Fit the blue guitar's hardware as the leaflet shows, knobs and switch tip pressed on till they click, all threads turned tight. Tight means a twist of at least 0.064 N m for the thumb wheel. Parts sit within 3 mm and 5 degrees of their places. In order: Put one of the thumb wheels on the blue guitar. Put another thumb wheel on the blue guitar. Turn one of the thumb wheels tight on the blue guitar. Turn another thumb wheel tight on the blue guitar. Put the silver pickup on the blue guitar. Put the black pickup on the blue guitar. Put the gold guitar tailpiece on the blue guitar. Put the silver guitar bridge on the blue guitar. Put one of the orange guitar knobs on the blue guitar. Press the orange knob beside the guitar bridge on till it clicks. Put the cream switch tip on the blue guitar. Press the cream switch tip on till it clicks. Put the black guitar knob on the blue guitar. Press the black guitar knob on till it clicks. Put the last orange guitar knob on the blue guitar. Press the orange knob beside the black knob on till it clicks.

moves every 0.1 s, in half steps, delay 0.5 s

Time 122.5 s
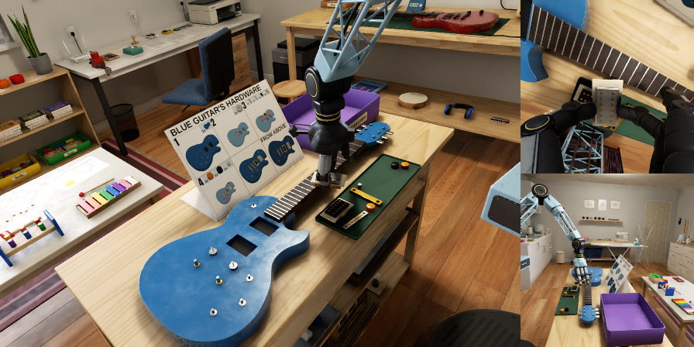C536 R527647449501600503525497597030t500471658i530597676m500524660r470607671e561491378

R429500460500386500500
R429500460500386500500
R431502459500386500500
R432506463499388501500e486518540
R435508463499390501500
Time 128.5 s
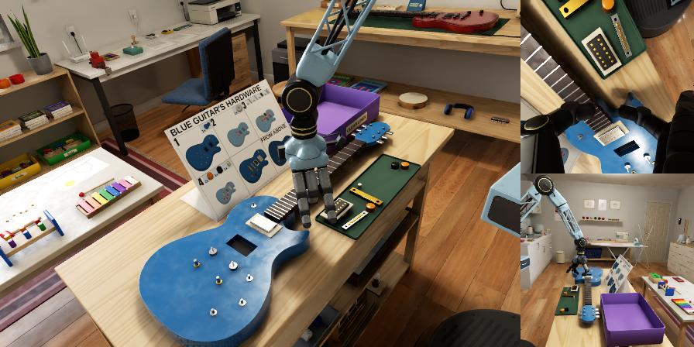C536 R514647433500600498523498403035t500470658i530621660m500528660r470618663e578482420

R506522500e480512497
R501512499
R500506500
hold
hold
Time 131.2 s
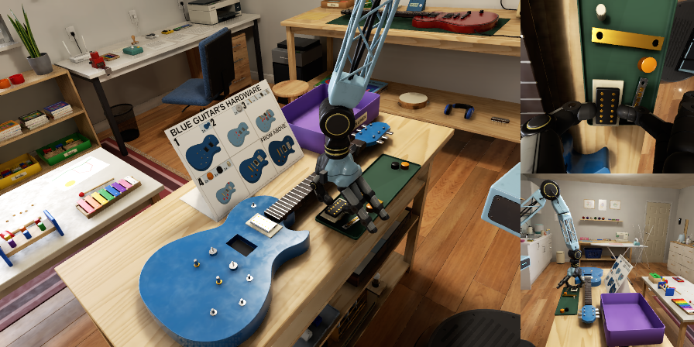C536 R533667439502600498571497430030t500472659i530623658m500525661r470625657e575490434

Ri500492505r500493505
R500484500i500492505r500493504
R499456499i500492505r500495503
R483430492500502500500i500492505r500495503
R458416480500504500500r500494503
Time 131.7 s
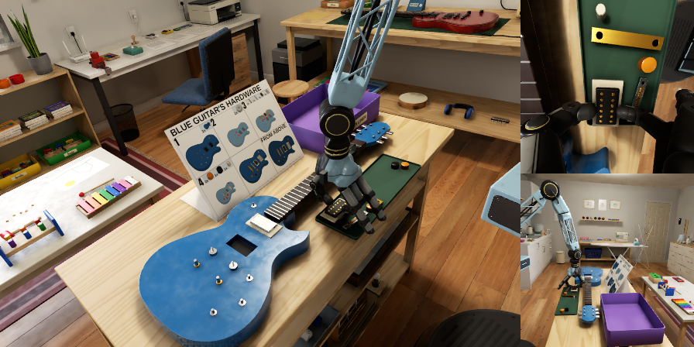C536 R533667439502600498571497430030t500472658i530615665m500525660r470616665e575491434

R426424466500514500500
R401444452500532500500e480492446
R388470445499554499500r500495502e452512438
R381486443499572499500
R383496445500582500500r500495502
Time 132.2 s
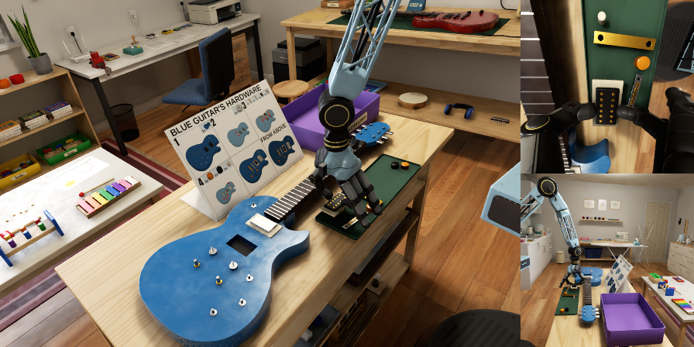C536 R532659438502600498570497429030t500472658i530603673m500525660r470606671e580486432

R384496446501586501500
R385500445501586501500
R385502445500586503500
R392506449500584503500e441548424
R407510455500580503500
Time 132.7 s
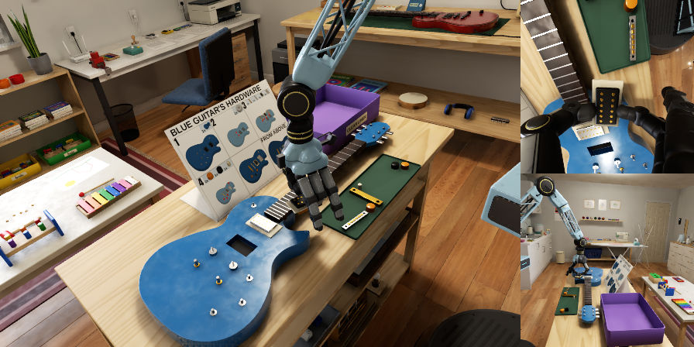C536 R507647426502600497540496409030t500472658i530600675m500525660r470598675e574485419

R432516466501566501500
R463520483501544501500
R487518496500524503500
R497512500500512503500
R501506501
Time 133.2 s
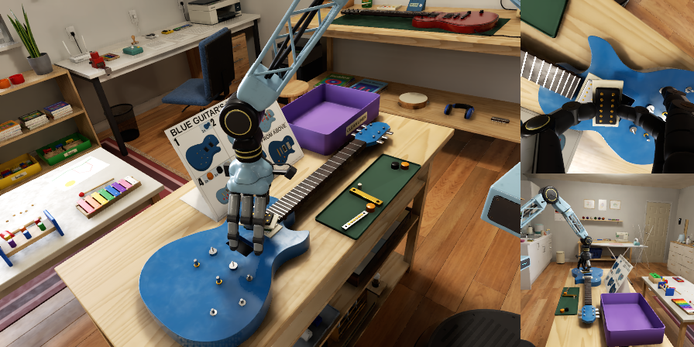C536 R477647413500600497465497407030t500472658i530599675m500525660r470595676e558496401

hold
hold
hold
R500500500
hold
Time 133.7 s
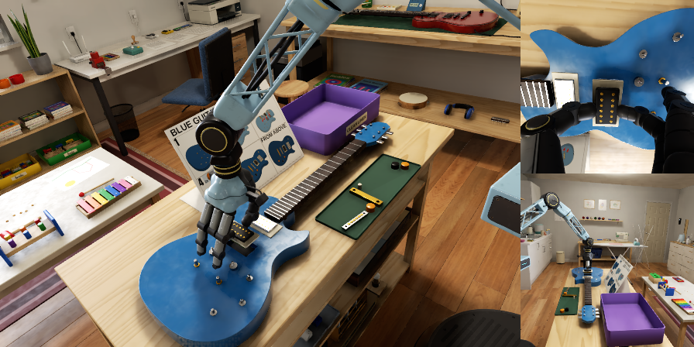C536 R467651408498600498433497426030t500472658i530599675m500525660r470595676e551503392

hold
hold
R500504500
R500510497
R500516497
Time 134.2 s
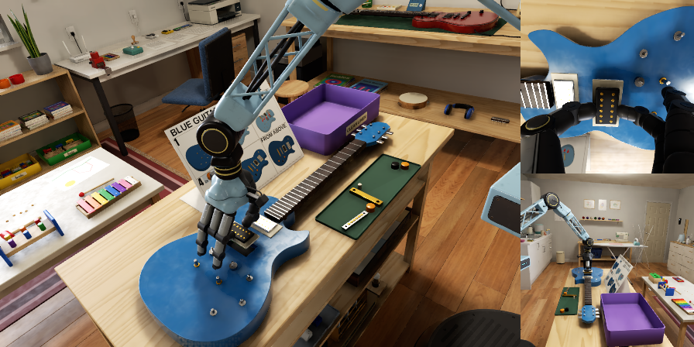C536 R467652408498600498433497426030t500472658i530599675m500525660r470595676e551503392

R500520500500502500500
R501520501
R501522501
R501520499
R500518500
R500510500
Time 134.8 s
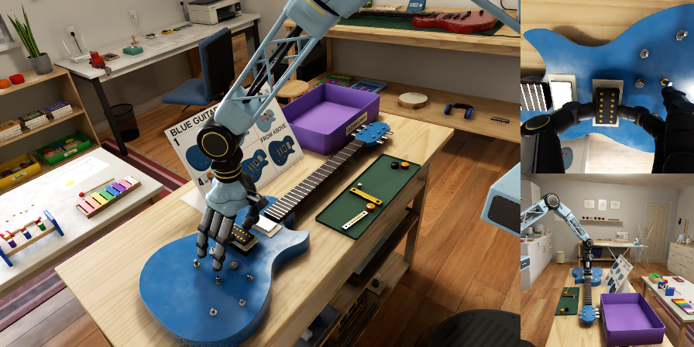C536 R467654407498600498433497426030t500472658i530599675m500525660r470595676e550504392

hold
hold
Rt500503499m500497499
Rt500501500m500499500
Rt500499500m500501500
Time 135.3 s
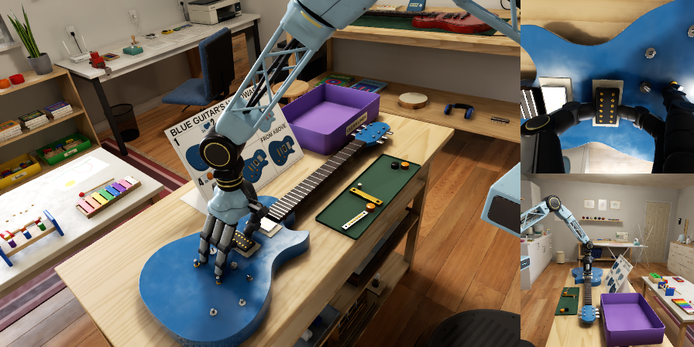C536 R467660407498600498432497427030t500472658i530599675m500525660r470595676e548508393

hold
Rt500498500m500502500
Rt500498500m500502500
hold
hold
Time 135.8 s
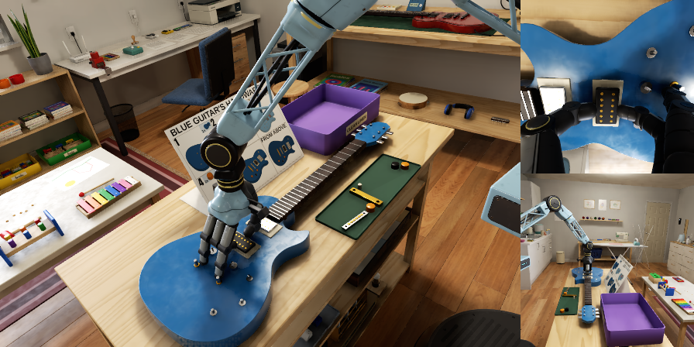C536 R467660407497600498432497427030t500472658i530600675m500525660r470595676e548508393

R503486503
R507460504
R528442514i500505497m500501500r500505498
R562442531i500514491r500516492e549438510
R592456549499502501500t500505500i500524482m500496500r500529481e558432524
R609472558496504501500t500506500m500495500e562434540
R617488561494504503500m500495500e562442551
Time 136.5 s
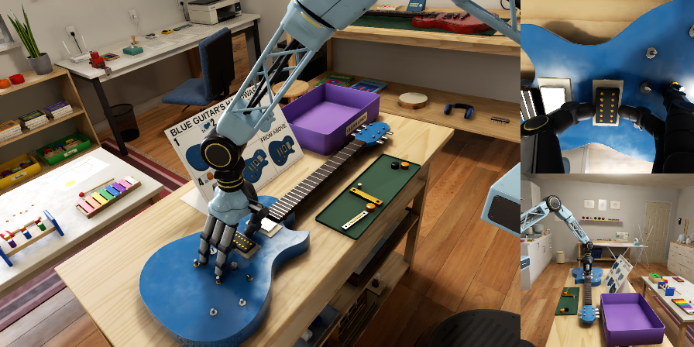C536 R467659407498600498432497427034t500470658i530599675m500527660r470595676e548507393

R617496561494504503500i500505496m500495500
R619498562494506503500t500502500
R619500562494506503500t500503500
R617500561494506503500t500501499i500499501m500496499r500500501
R612500558496504504500t500505497i500495504m500489495r500495505e561470552
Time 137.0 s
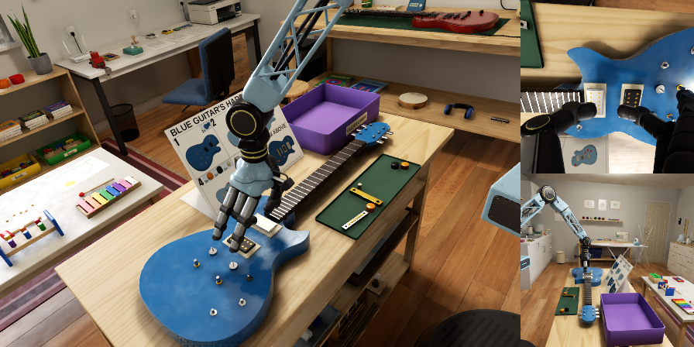C536 R484647416496600497431495427029t500473658i530620661m500525660r470620661e561492398

R606500555496504504500t500501500i500500501m500501500r500499500
R605502554496504501500i500501499m500503501r500501499e555480547
R605506554496504501500e545484537
R606516555496504501500e531492531
R605530554e518504538
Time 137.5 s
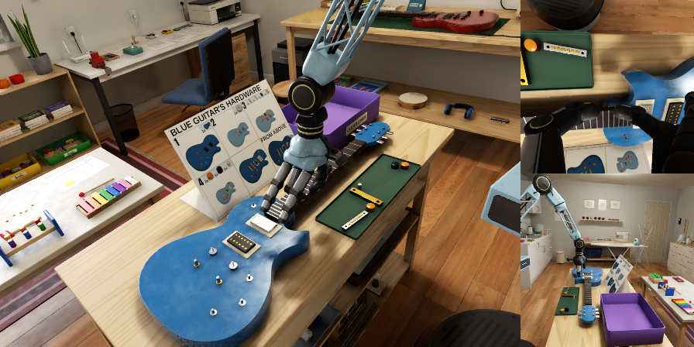C536 R515647432492599493428489431020t500476658i530625657m500520660r470625657e578480414

R586550547500502500500e507520555
R561560533500502500500e500532571
R533552516e493532561
R513538504e492526540
R503522500
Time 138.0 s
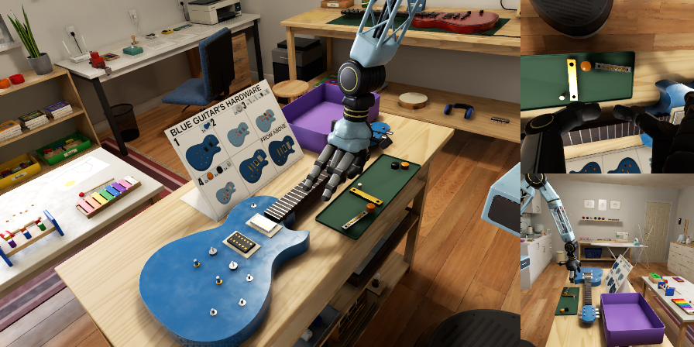C536 R542648446488599490427484434018t500478658i530624657m500519660r470625657e591475426

R500512500
R500504500
hold
hold
hold
